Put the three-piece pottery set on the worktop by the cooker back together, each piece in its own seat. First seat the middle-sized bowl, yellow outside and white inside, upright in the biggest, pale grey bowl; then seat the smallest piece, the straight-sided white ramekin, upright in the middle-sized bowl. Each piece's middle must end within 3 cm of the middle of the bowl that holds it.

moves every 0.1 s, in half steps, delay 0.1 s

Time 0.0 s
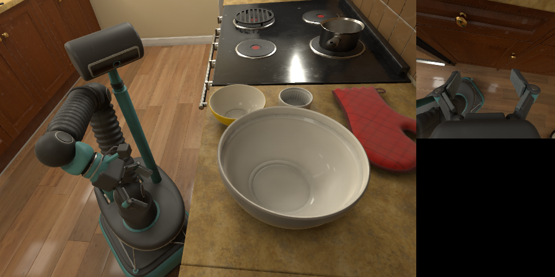C546 R449633333568573497506491401096e388621424

hold
R500496500
R500484500e500484500
R500468500e500466500
R500454500e500454500
R500444500e501454498
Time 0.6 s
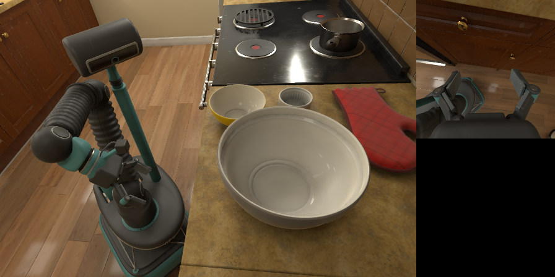C546 R449627333568573497506491401096e388615424

R500446500e502456496
R500454500e501458498
R500460500e500458500
R500460500e500458500
R500460500e500458500
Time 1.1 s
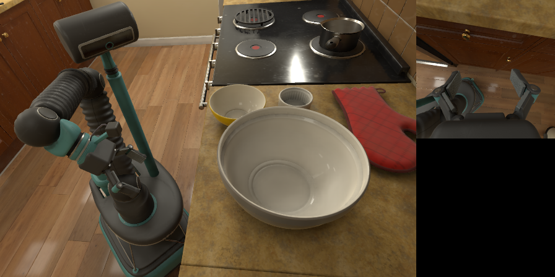C546 R449616333568573497506491401096e388606424

R500460500e500458500
R500464500e499458502
R500476500e500464504
hold
hold
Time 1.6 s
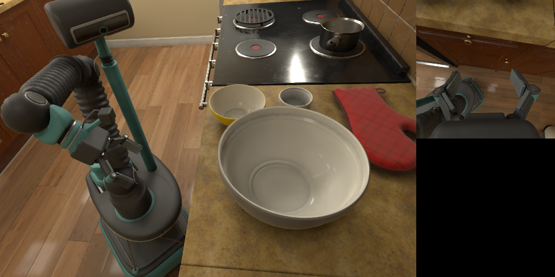C546 R449607333568573497506491401096e388595424

hold
hold
hold
R510494513499498502460
R524488530496494505460
R538482549493488506460
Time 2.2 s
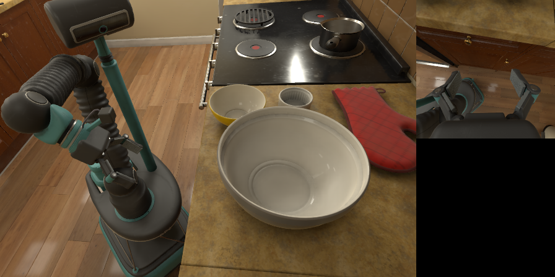C546 R449607334568573498507490401096e387595424

R548476561492486508500
R552474567492486508460
R551474569492484508471
R551474569492484508500
R553474570492484508500
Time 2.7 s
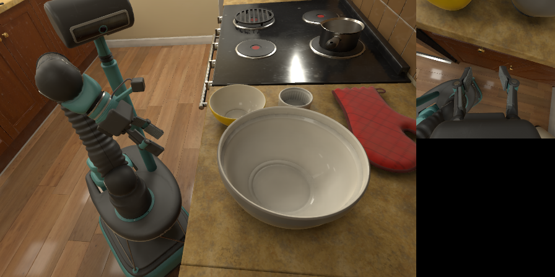C546 R461602350562578500519485403056e370596418

R553474570492484508500
R554476568492484508500
R555476571492484508500
R559476577490484509500
R562476580490484509500
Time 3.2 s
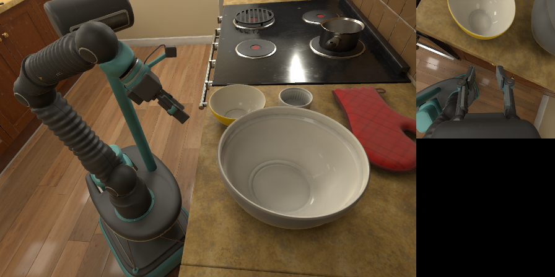C546 R475595368556583502534479408044e363593397

R563478578490486509500
R560480575489486511500
R553486566491488511500
R545492554492490508500
R532500537496494505500
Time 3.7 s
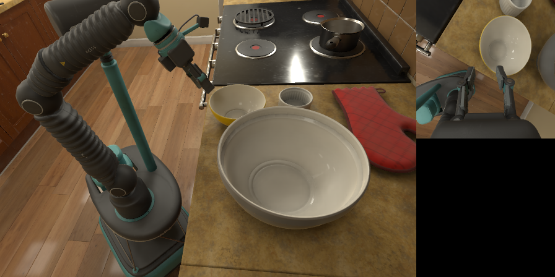C546 R490590387548588499547474416044e379588382

R521504522497496503500
R513506510
R505506504
R502504501
hold
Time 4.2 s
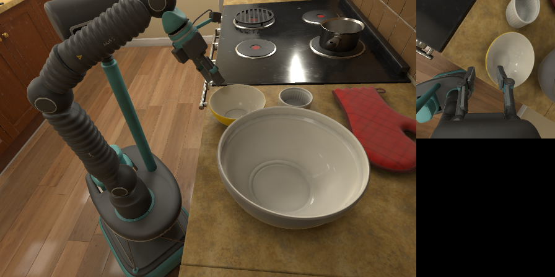C546 R495591393545589498550472418044e386587382

hold
R500500500
hold
R503506499
R510518498
R516528498
R518532499
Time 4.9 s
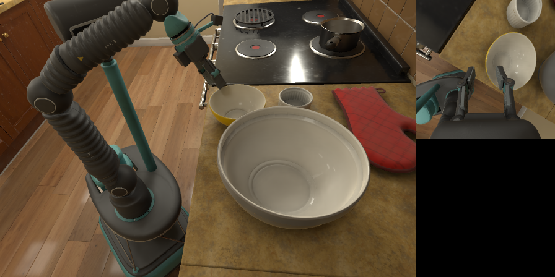C546 R497594393545589498550472418044e386587382

R516528498500500500460
R512522497500500500460
R510514498500500500460
R504508500
R500502500500500500464
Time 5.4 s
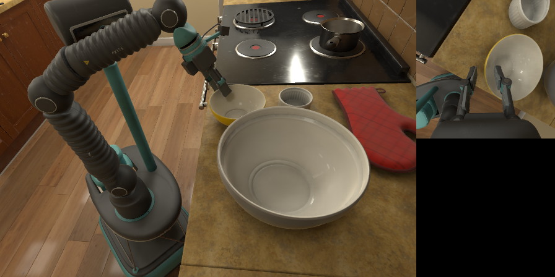C546 R500599392545589498550473418028e387587382

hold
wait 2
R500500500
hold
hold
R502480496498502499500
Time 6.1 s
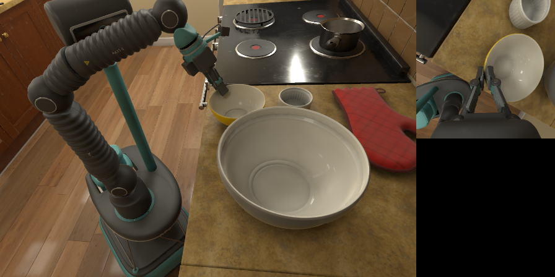C546 R500599392545589498550473418005e387587382

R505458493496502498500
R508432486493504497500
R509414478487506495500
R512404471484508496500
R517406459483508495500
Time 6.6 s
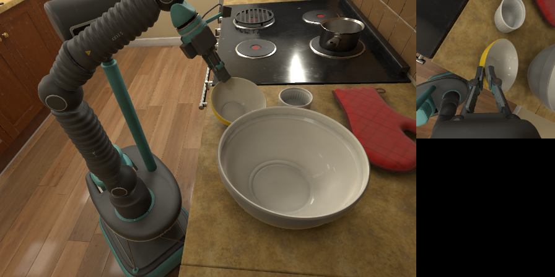C546 R502584389547588491547467418008e393586383

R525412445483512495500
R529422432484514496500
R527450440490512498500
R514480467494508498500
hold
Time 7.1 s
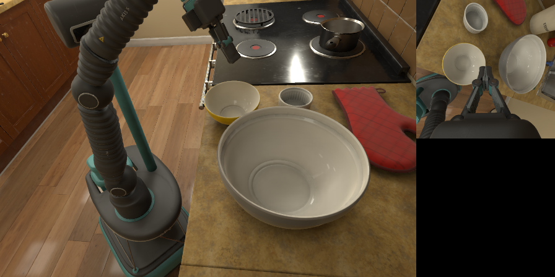C546 R508566375548585477538457418000e414587385

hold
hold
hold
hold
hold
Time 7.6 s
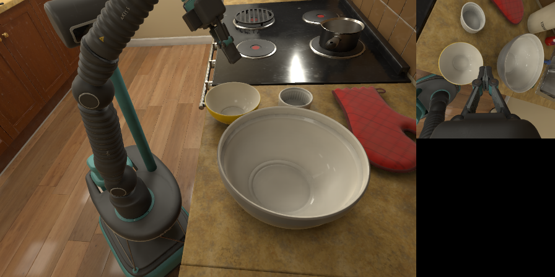C546 R508566375548584476537455418000e415588385

hold
R489512511501494503540
R477526523505488504540
R463540536507482505540
R455554544506478507540
R449562550507474509537
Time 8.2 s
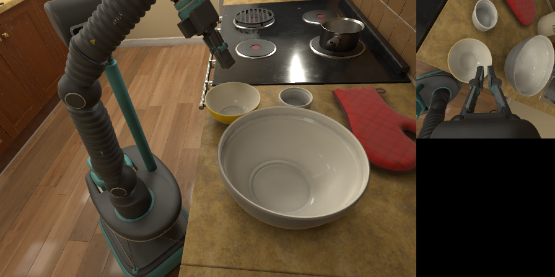C546 R503572381548586483546459421016e406586384

R448562552509474510500
R455556546509476510500
R463548536506480511500
R477536525504488510500
R485524515503492508500
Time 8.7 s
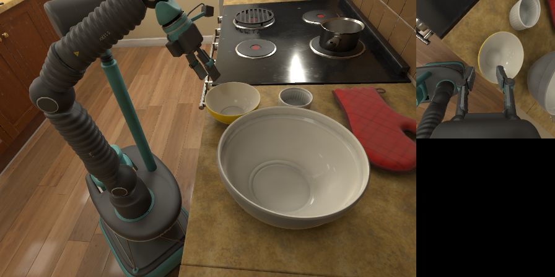C546 R491587392542591496564468430045e388587382

R494516508
R499510502
R502504501502500501500
hold
hold
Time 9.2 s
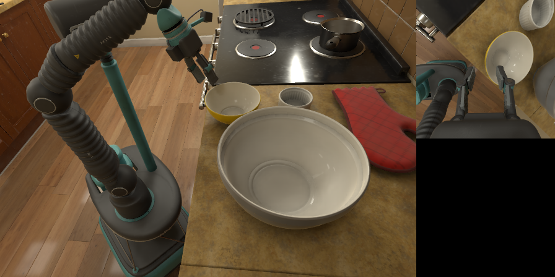C546 R490590393540592499566471431045e386587382

hold
R505514498
R512530498
R518540499
R517538501500500500460
R513532499500500500460
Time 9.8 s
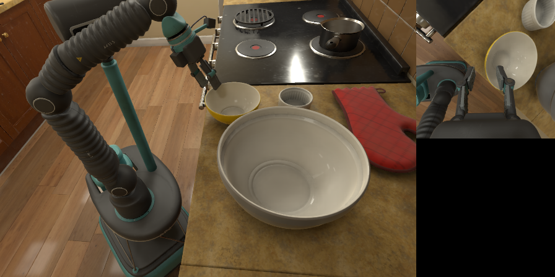C546 R493596393539592499566471431045e385587382

R509522499500500500460
R504512500500500500460
R500504500500500500471
hold
hold
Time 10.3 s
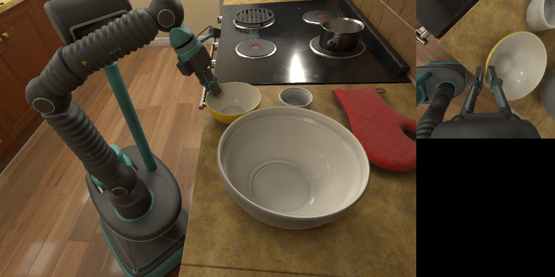C546 R495600393539592499566471431010e385587382

R500498500
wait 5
R500496500
hold
hold
R498498499
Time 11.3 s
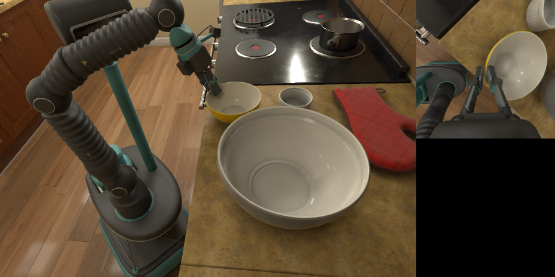C546 R495600393539592500567472431010e385587382

hold
hold
hold
hold
hold
R500498500498500499512
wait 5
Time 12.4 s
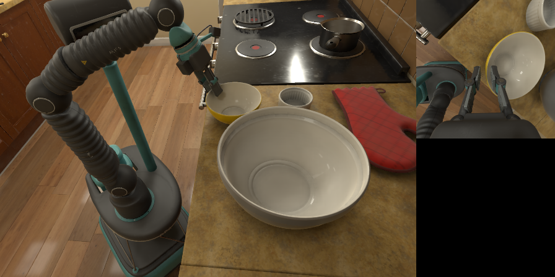C546 R495600393539592499566471431022e385587382

R498498499
R498496499
R498496499
hold
R500498500500500500478
hold
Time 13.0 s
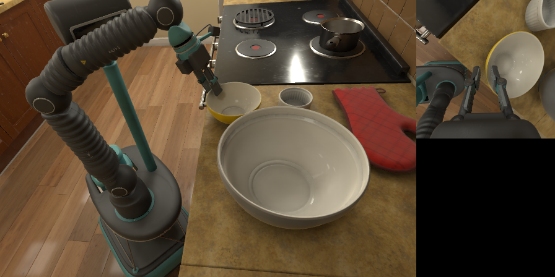C546 R494599393539592499566471431022e385587382

hold
hold
hold
hold
hold
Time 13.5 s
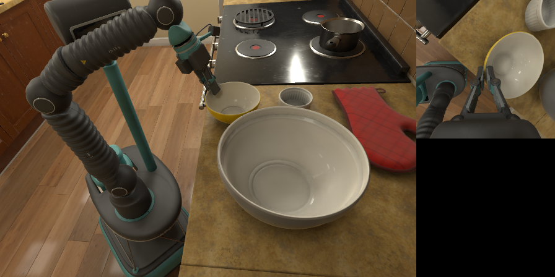C546 R494599393539592499566471431005e385587382

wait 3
R498502499
hold
hold
R500502500
hold
hold
R500492500
R500482500
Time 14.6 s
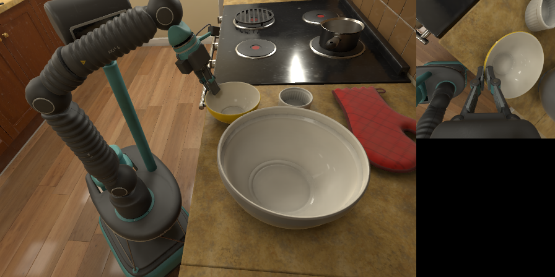C546 R494599393539592499566471431005e385587382

R500470500
R498466499
R500468500
R500476500
R500486500
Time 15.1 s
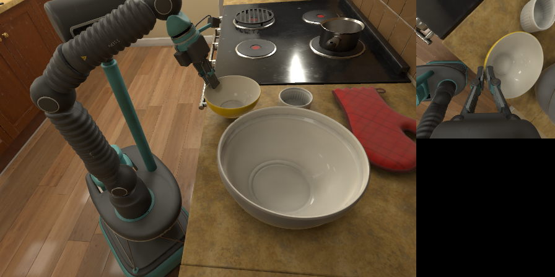C546 R494593393539592499567472431005e389587382

hold
hold
R498498499499500497500
hold
hold
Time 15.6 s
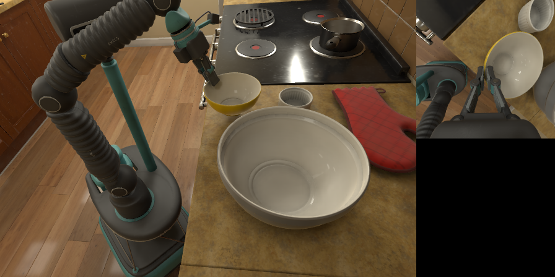C546 R494591393539592499566471431005e389587382

R504478495497500497500
R508456486495502496500
R515434469490506492500
R521422455488510488500
R527416440484512487500
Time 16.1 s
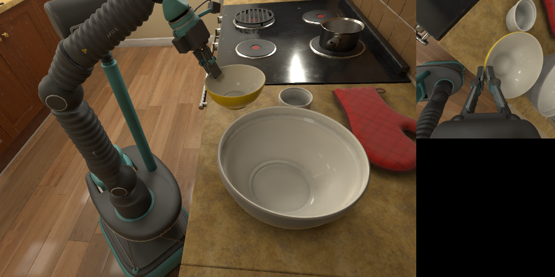C546 R496581389542590494563466431005e393586383

R532418429484514487500
R539430419485518489500
R542444409489520491500
R547472403492522494500
R545494398495522496500
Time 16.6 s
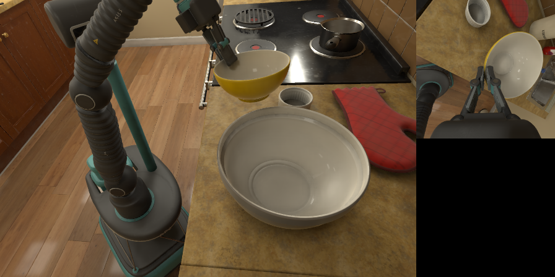C546 R506564369548585478549454426005e413587384

R546520400501522498500
R545540404506522500500
R543556414509520504500
R538564425511518505500
R532560440509516504500
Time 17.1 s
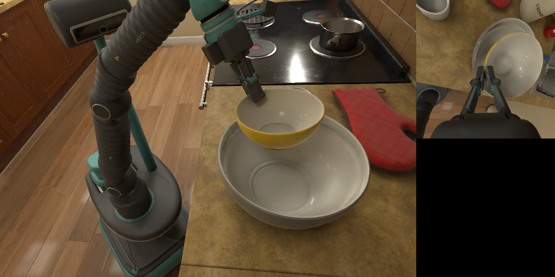C546 R518575343540588475534460415005e428591375

R525552450506514502500
R517538466504508502500
R509528478503504499500
R505516489
R500508496498502499500
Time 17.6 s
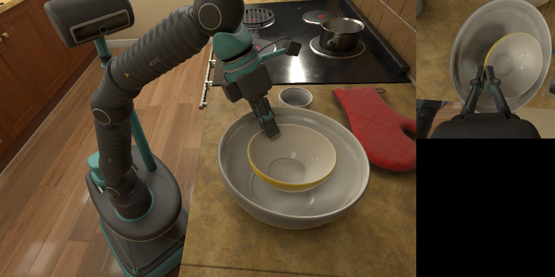C546 R523585335538590477529465411005e429592373

hold
hold
hold
hold
R503512499500504500500
R507526499502506501500
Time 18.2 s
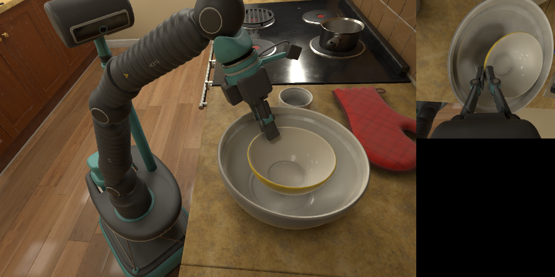C546 R523586334537590476528465411005e428591373

R509536499504508502500
R506534500506508502500
R502530501504508502500
R500524500502506501500
R500516500502504501500
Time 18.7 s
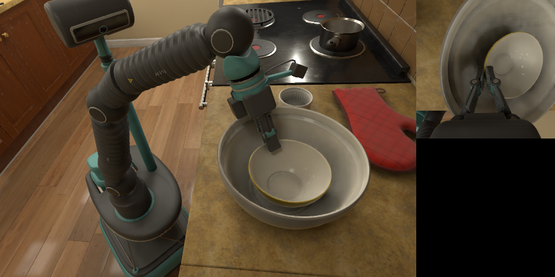C546 R525595334534591478522469407005e427591374

R500510500
hold
hold
R500500500
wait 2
R501502498502500501511
hold
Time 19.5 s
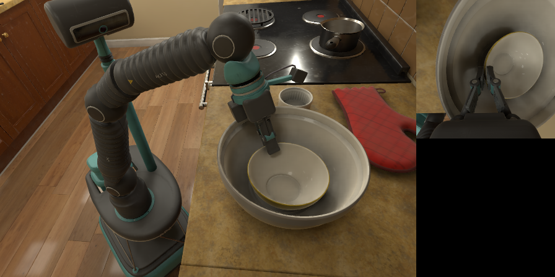C546 R525596334533592478521470407005e426590374

R500502500500500500500
hold
hold
hold
hold
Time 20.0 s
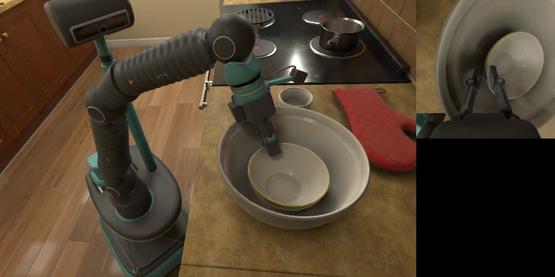C546 R525597334533592479521471407017e426591374

hold
R494482504
R489460506501500498500
R496436509503500493500
R508420512507498488500
R517416533510496482500
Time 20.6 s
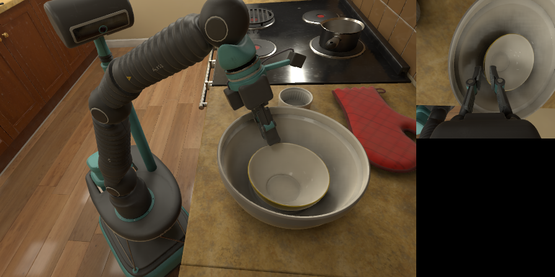C546 R524587336536591480521472406017e428591373

R520426556512494477500
R523454584515494480500
R525486600516494487523
R528514605515492495500
R525530601514492497500
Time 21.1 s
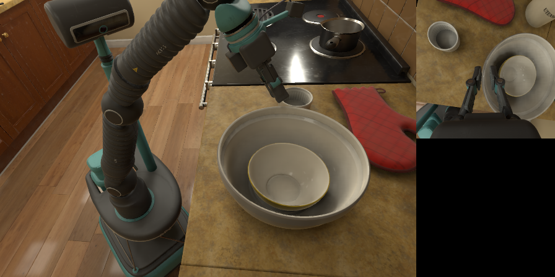C546 R529575355550587493522480404017e435594374

R528542599515492500500
R526546598515492500500
R526548593513494499500
R519544588512494497500
R518540577512494497500
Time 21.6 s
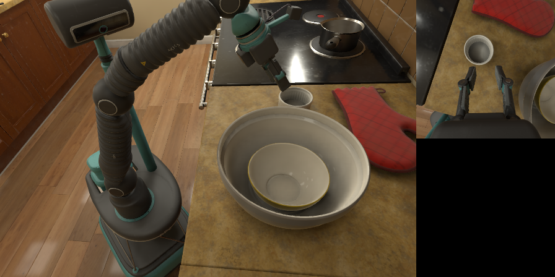C546 R536586380550586506527491404040e428591381

R517536562510496498500
R515528541507498499500
R511520524
R506512511503498499500
R505508504
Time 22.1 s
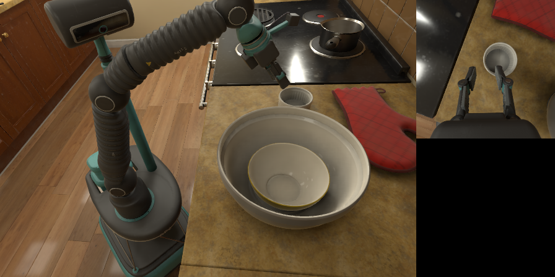C546 R540593392551585513530496405040e425590384

hold
hold
hold
R510514502
R519528506
R526538506
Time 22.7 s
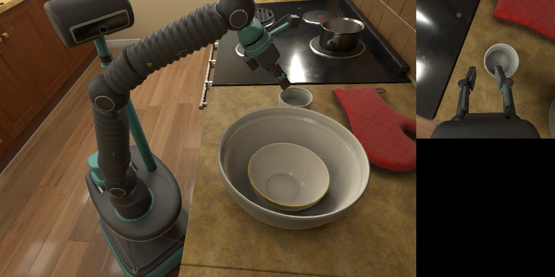C546 R541595392551585513530497405040e425590384

R524536506500500500460
R521530507
R513520505
R506508502
hold
